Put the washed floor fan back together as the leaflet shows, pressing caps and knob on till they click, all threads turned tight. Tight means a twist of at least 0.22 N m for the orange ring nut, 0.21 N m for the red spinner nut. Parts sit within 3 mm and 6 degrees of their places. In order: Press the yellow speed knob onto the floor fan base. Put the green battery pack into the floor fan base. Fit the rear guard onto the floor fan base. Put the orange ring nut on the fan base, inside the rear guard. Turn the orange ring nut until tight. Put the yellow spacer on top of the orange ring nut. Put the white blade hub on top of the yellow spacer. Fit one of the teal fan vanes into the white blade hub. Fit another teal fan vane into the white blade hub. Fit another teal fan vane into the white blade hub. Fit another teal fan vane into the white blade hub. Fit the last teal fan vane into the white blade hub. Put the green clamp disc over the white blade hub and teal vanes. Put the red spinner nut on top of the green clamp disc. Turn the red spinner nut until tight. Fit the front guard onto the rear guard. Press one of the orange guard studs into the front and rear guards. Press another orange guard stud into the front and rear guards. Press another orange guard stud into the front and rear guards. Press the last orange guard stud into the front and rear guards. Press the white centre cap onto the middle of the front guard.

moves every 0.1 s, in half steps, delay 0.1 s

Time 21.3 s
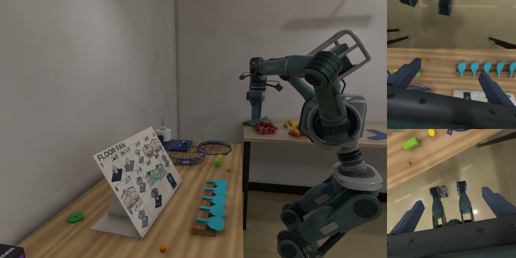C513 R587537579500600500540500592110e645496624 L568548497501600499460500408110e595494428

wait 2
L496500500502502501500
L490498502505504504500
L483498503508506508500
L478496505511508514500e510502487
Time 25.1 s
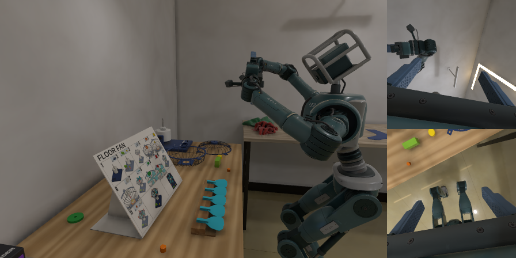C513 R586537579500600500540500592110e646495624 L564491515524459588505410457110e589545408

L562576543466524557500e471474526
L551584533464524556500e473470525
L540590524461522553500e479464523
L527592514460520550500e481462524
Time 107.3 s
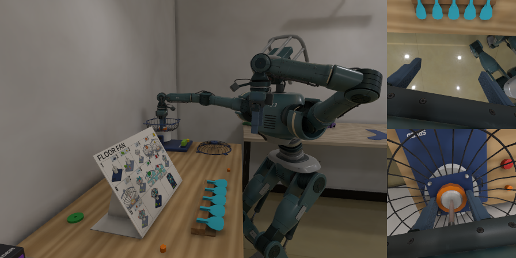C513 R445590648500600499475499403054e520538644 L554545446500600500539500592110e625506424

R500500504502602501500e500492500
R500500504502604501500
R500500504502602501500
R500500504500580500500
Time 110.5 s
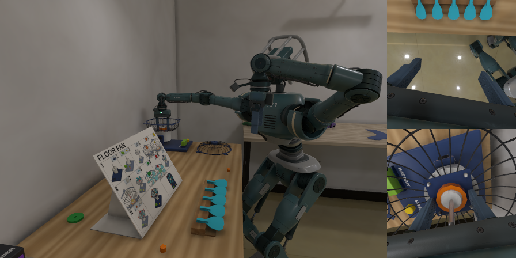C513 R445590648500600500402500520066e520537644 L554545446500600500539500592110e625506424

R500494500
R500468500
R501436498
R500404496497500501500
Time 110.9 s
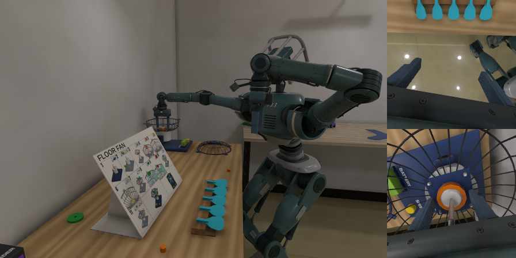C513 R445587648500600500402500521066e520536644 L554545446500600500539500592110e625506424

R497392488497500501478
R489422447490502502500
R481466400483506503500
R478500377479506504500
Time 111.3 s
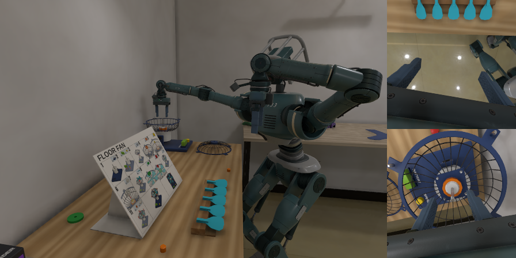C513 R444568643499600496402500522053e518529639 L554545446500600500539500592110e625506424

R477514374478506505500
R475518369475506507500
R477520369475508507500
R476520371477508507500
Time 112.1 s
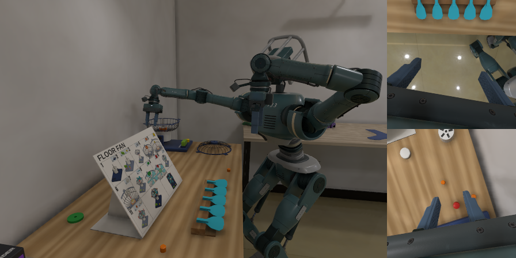C513 R434573589488593465405500531044e512533629 L554545446500600500539500592110e625507424

R475520375477506507500
R479540385479506508500
R481560404483506508500
R488568442489502506500
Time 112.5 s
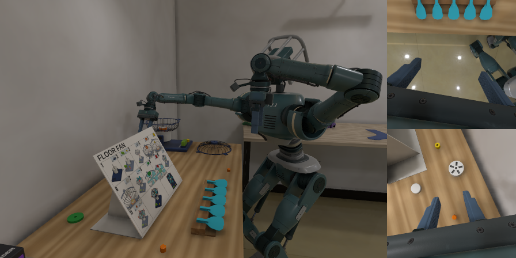C513 R429579561481585451407500536044e508538620 L554545446500600500539500592110e625507424

R495566476
R497542497
R499514502
hold
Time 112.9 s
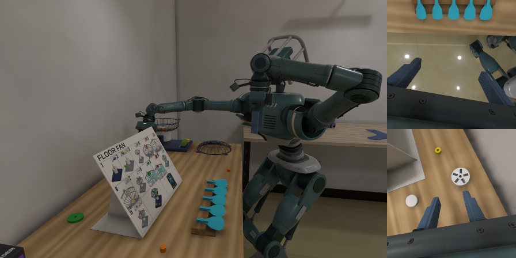C513 R427591553479582446407500537044e506545617 L554545446500600500539500592110e625507424

hold
hold
B501502499
B504506498
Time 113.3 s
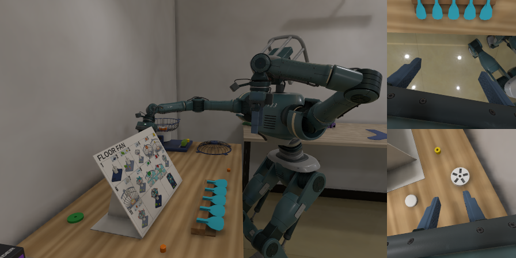C513 R428591554478582446407500537044e506545617 L554545446500600500539500592110e625507424

B507511497
R499500497 B510516495
B512520494
B514524493
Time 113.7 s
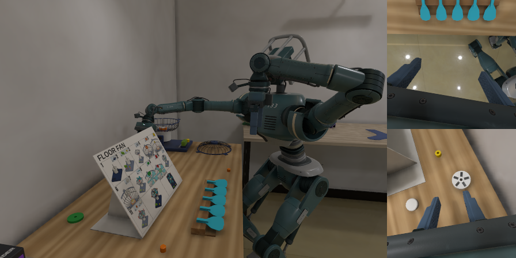C513 R427591550478582447408500538044e506545613 L552545441500600500540500592110e623507419

B516527492
B519530491
B521533490
B521535489
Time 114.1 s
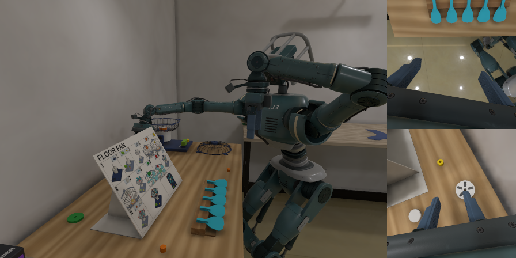C513 R424591539476582447409500541044e505545599 L546545426500600500542500591110e616507401

B522536488
B523537489
B523537489
B523538488
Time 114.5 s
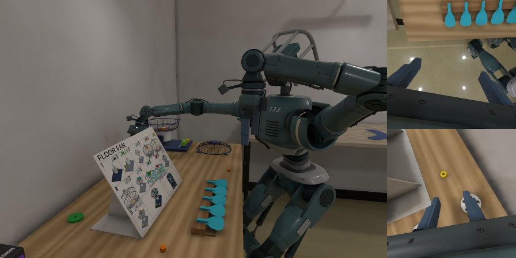C513 R421591528475582448410500544044e504545588 L540545412500600500545500589110e609507388

B522536489
B522535489
B521533490
B519531490
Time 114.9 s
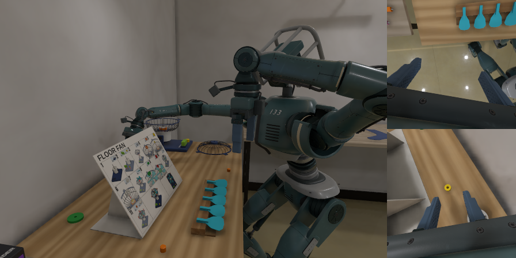C513 R417591517473582449412500547044e503545573 L532545397500600500548500588110e601507369

B517528491
B515525492
B513521494
B511517495
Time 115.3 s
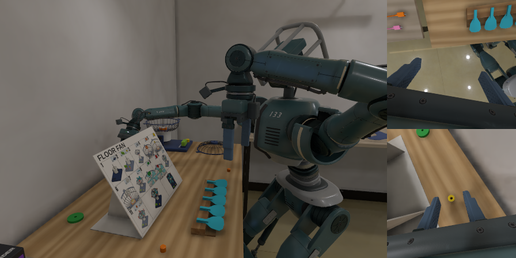C513 R414591508472582450413500549044e501545562 L526545385500600500550500586110e593507356

B508513496
B505509497
hold
hold
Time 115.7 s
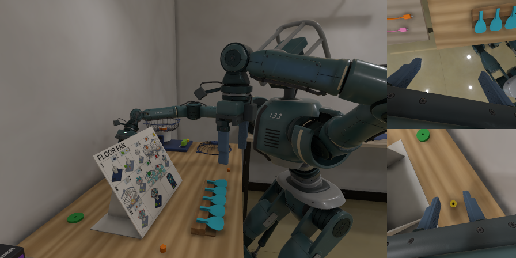C513 R413591504471582450413500550044e500545556 L523545380500600500551500586110e590507349

hold
hold
hold
R505528498
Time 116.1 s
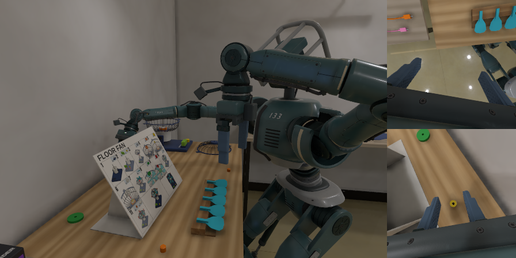C513 R413591505471582450413500550044e500545556 L523545381500600500551500586110e590507349

R509558495500498500500
R511586494500496500500
R512596492500496500500
R511586494
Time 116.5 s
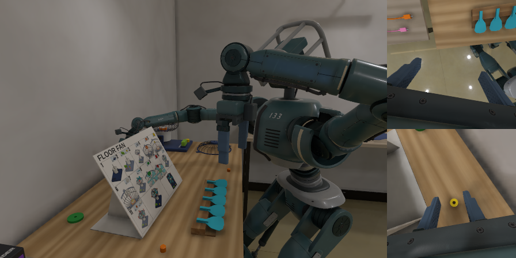C513 R415605504472582450412500548044e500550557 L523545381500600500551500586110e590507349

R505560498
R502532501
hold
hold
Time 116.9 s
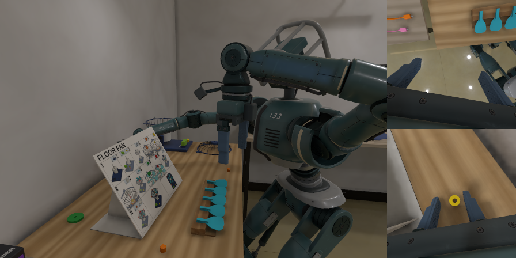C513 R416616503472582449412500548044e501556556 L523545381500600500551500586110e590507349

hold
R500500500
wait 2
R498502499500498500496
R496506498
R494508499
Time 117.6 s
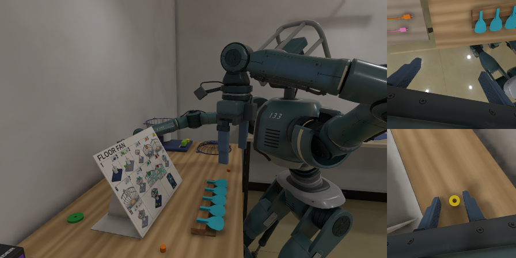C513 R416616503473582449412500548040e500557555 L523545381500600500551500586110e590507349

R496510500501500498500
R497510501
R498510499
R500510500
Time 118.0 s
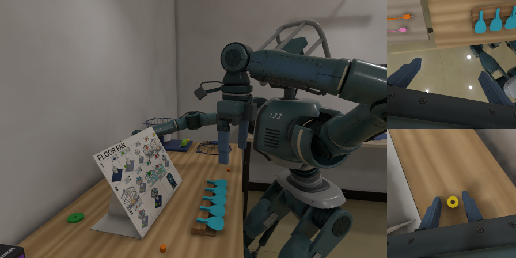C513 R415618503473582449412501547040e500558553 L523545381500600500551500586110e590507349

R500512500
R500512500
R500510500
R500510500
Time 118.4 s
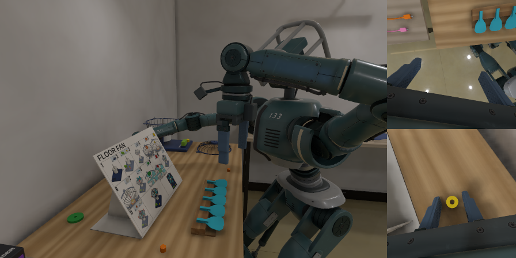C513 R415620503473582449412501547040e500559552 L523545381500600500551500586110e590507349

R500512500
R500500500
hold
hold
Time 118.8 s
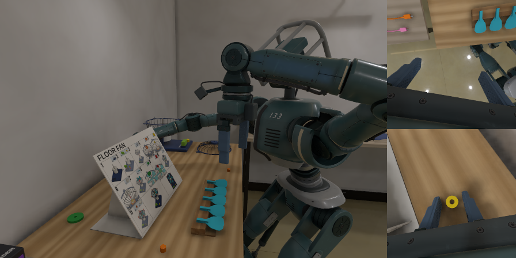C513 R415621503473582449412501547040e500559552 L523545380500600500551500586110e590507349

hold
hold
hold
R500498500501500503500
R499494502501500503460
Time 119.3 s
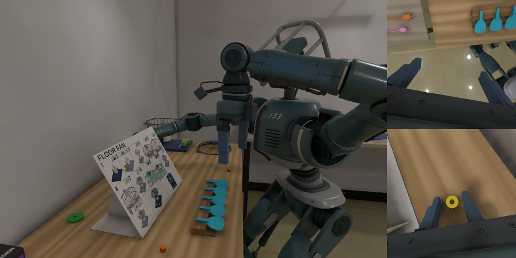C513 R415621503473582449412501547040e500559552 L523545380500600500551500586110e590507349

hold
hold
hold
hold
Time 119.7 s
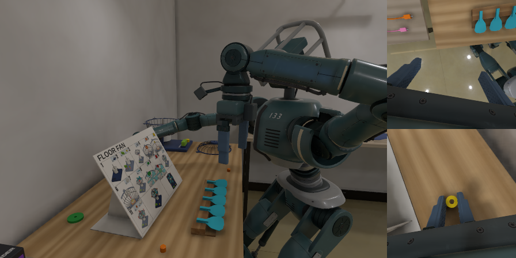C513 R415620503472582450412499547020e500559553 L523545381500600500551500586110e590507349

hold
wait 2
R509470504503496499500
R522442514506488496500
R552436536513472495500
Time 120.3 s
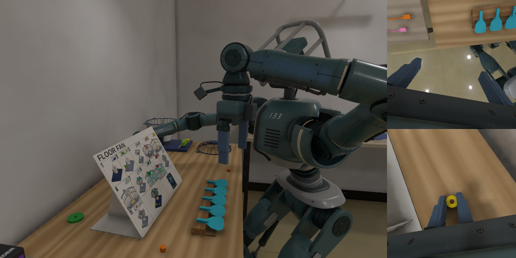C513 R415618503473582450411499546020e500557554 L523545380500600500551500586110e590507349

R582448556521456492500
R596454569526446492500
R599456572527444492500
R598458574528444495500
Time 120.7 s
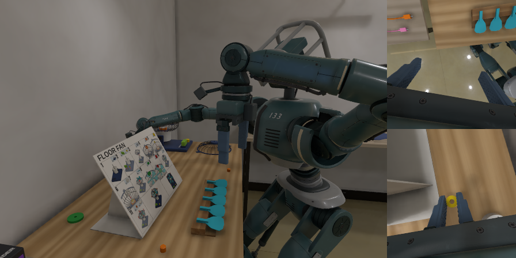C513 R431606514490590457402498519020e505548567 L523545381500600500551500586110e590507349

R596458575529442498500
R591458582528438501500
R582458587523432503500
R572454595517424505500
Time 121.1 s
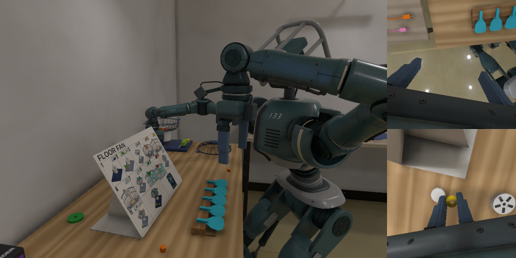C513 R451597531504597477403499476020e515542579 L523545380500600500551500586110e590507349

R560452601513418506500
R546454608507412503500
R531456612503406499500
R515458614500404496500
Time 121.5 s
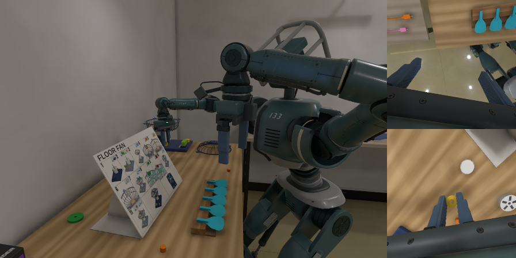C513 R464587552509599491433499426020e526541589 L523545381500600500551500586110e590507349

R504460615499404493500e504486502
R492462612499406488500e483482488
R484466609500410485500e467480476
R477468610504410482500e460478467
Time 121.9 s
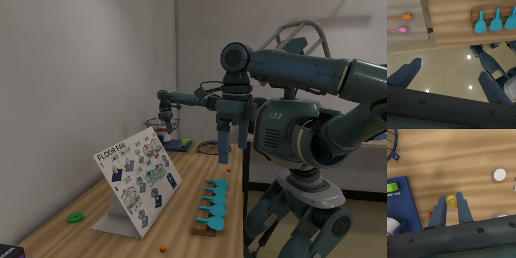C513 R465578577518598499497499400020e528538590 L523545381500600500551500586110e590506349

R475468611508410482500e458466462
R471466614512408483500e465460460
R469462620515406487500
R466464621516404488500
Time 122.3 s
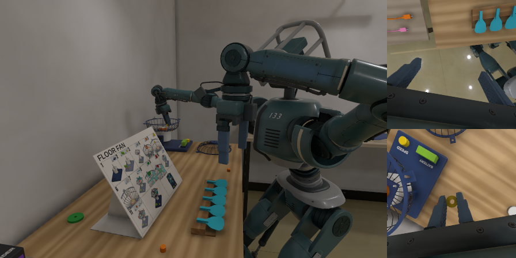C513 R460571600526595518560499420020e520532583 L523545380500600500551500586110e590507349

R464464622520404489500
R459464617520404494500
R457464617521404496500
R457472617522406501500
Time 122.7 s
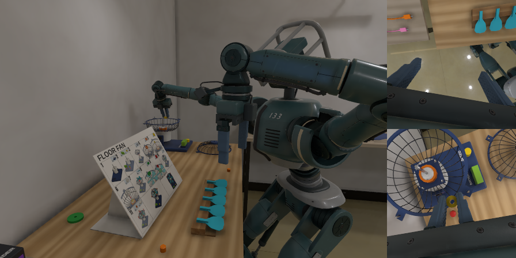C513 R452563629507589545599499486020e518528580 L523545380500600500551500586110e590507349

R458484610521410503500
R467512579515434505500
R482540540509464504500
R491538516
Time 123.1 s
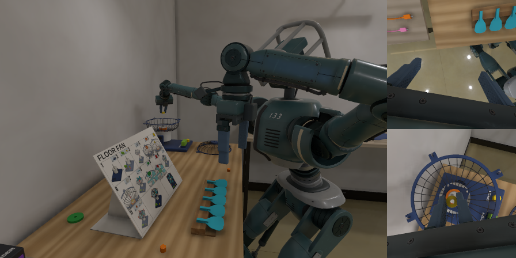C513 R445563648478583552592499540020e523532585 L523545381500600500551500586110e590507349

R496518505501496503500
hold
R500498500500500500500
hold
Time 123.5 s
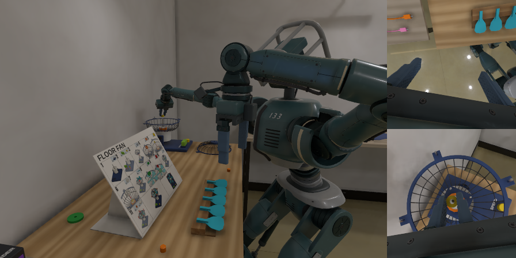C513 R444567649476582552590500543020e524533586 L523545380500600500551500586110e590507349

hold
hold
R500502500
R499506502
R498510504
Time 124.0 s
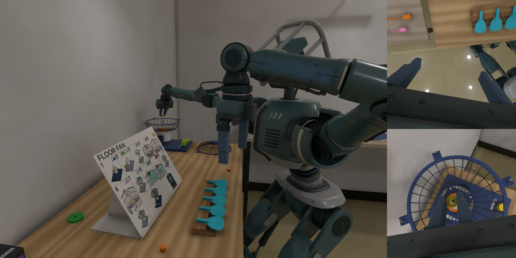C513 R444567649476582552590499543020e523533586 L523545381500600500551500586110e590507349

R497510501497500501500
R497510501
R500510500
R500512500
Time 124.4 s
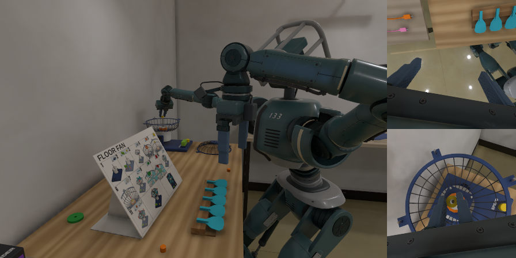C513 R444569649476583551590500543020e522534585 L523545381500600500551500586110e590507349

R500512500
R500514500
R500512500
R500510500
